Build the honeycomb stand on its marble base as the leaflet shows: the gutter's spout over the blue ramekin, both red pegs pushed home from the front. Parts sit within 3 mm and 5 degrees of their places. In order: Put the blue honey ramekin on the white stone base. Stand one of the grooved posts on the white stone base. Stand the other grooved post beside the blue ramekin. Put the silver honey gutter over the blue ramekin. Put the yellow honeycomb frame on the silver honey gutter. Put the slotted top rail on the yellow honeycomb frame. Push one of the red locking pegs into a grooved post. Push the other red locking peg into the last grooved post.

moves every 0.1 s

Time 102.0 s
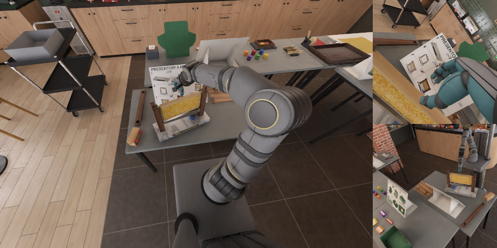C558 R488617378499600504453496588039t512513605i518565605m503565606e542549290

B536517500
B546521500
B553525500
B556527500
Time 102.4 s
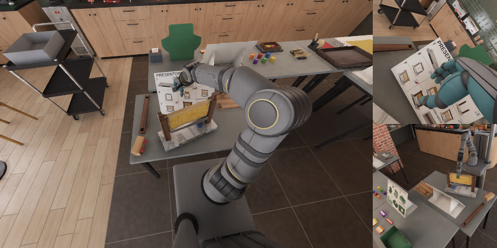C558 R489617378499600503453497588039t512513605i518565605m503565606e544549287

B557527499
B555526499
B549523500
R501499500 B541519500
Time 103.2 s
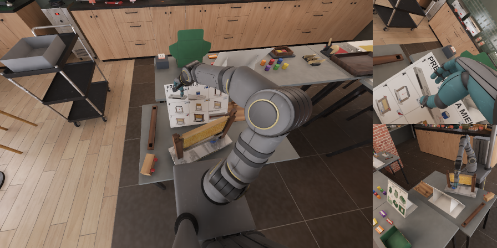C558 R489617377499600503453497588039t512513605i518565605m503565606e543549289

hold
hold
hold
hold
hold
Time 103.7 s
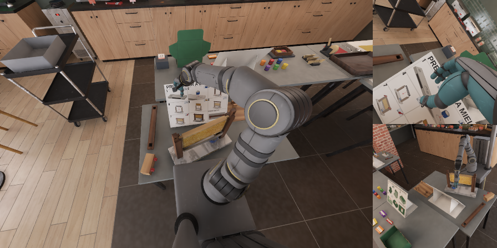C558 R489617377499600503453497588039t512513605i518565605m503565606e542549290

Re495499498
Re490497496
Re486496494
Re485496493
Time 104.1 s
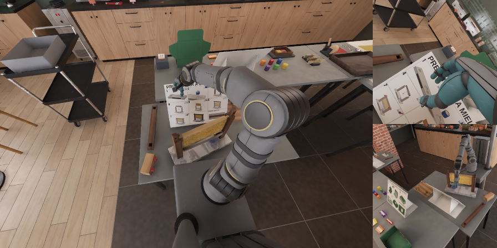C558 R489617377499600503453497588039t512513605i518565605m503565606e540548289

hold
hold
hold
hold
hold
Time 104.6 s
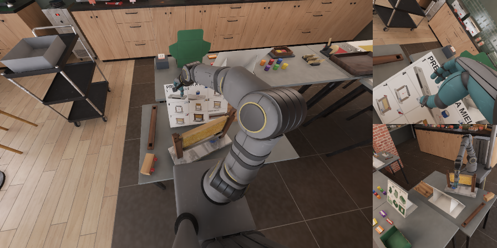C558 R489617378499600503453497588039t512513605i518565605m503565606e537547287

R492509499500495499500t500497500i500503500m500503500
R482520498501489498500t500492500i500509500m500509500
R472532497501483497500t500491500i500509500m500509500
R466540496502479497500
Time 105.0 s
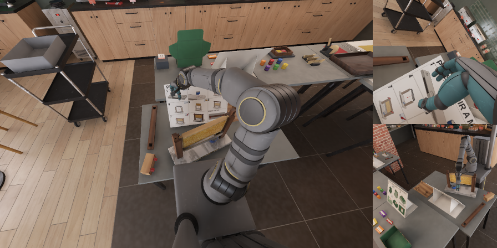C558 R483624377501600504443497582054t512506605i518573605m503573606e538549292

R463544496502476497500
R461545495502475497500
R460546495503475497500
R460546495503475497500
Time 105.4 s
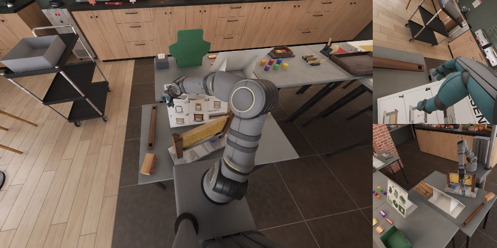C558 R472637375503600507424498565057t512504605i518574605m503574606e538555305

R461546494503475497500
R461545494504475498500
R462546494504476498500
R461546494504476498500
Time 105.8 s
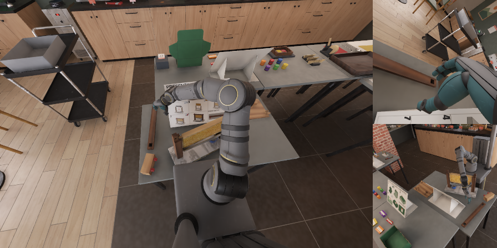C558 R457654373504599512408499538058t512504605i518574605m503574606e535566317

R461546495504476498500
R462546495504475499500
R462545495504475499500
R464544494504476500500
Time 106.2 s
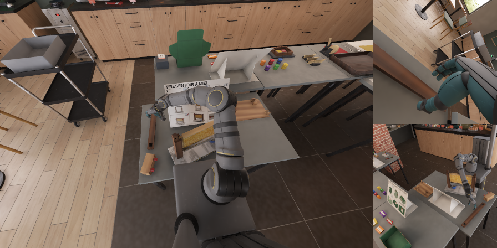C558 R446667372502599517401500514058t512504605i518574605m503574606e529582328

R471541495504480500500
R480536496503485500500
R490524498502491500500
hold
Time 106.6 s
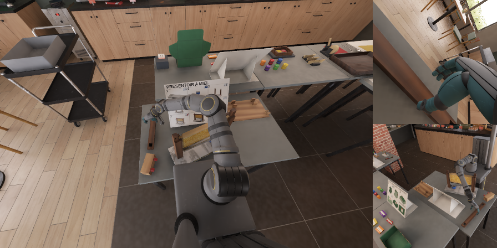C558 R437680371499598520400500494058t512504605i518574605m503574606e525596332

R499503500
hold
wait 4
R500498500
hold
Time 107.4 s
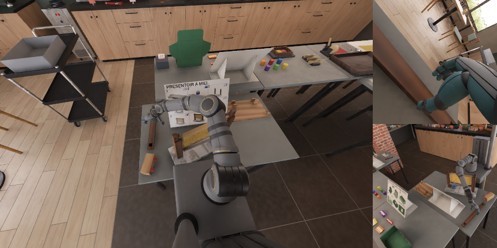C558 R437680371499598520400500494058t512504605i518574605m503574606e525597333

hold
hold
hold
R502510500500499500500t500501500
R502520501t501507500i500495500m501497499
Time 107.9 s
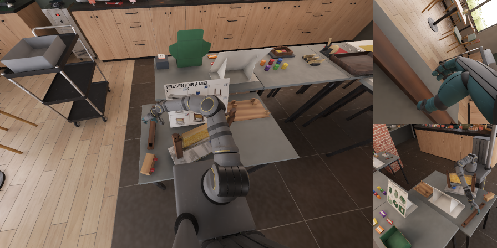C558 R437682371499598521400500493057t512504605i518574605m503574606e525598333

R502528501t500502500i500498500m500498500
R501528500t501505500i500497500m500498500
R501520500t501514499i500491500m500494500
Rt500499500i500499500m500499500
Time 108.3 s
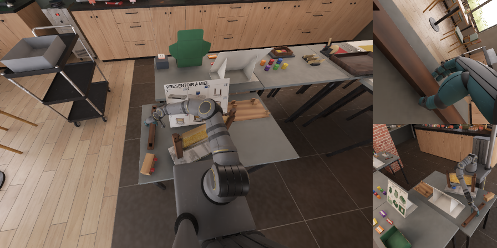C558 R437690371499598520400500493042t513514604i518567606m503570605e524604333

R501503500501500501500t500497500i500501500
Rt499492500
R501500500t500496500
R501500500500500500500t500499500i500501500
hold
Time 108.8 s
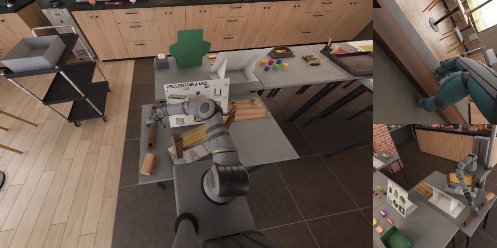C558 R437690371498598521400499493051t513507605i518571605m503571605e524604333

R501499500t500503500i500497500m500497500
Rt500505500i500495500m500495500
hold
Rt500504500i500495500m500495500
Rt500504500i500495500m500495500
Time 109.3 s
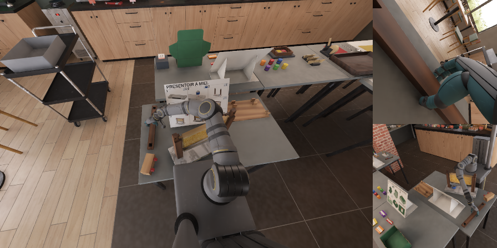C558 R437690371498598521400500493042t513512605i518566606m503566605e524604333

Rt500504500i500495500m500495500
Rt500504500i500494500m500495500
Ri500497499m500499499
Rt501513498i500493498m500497499
Rt501521495i500488497m500495498
